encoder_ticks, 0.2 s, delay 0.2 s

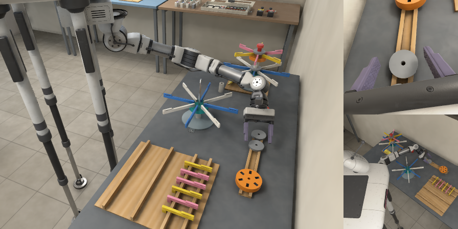R joints 8 71 75 58 72 62 61, 701 -543 848, -30 -70 -64, -92 39 1, 80. Torso joints 627. Base. Camera 187 -1162 1538, 21 76 -61, 96 -27 -1
2138,2853,2905,2704,2866,2754,2738,80,627,0,0,2048

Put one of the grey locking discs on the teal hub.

2144,2835,2909,2687,2868,2743,2761,80,627,0,0,2048
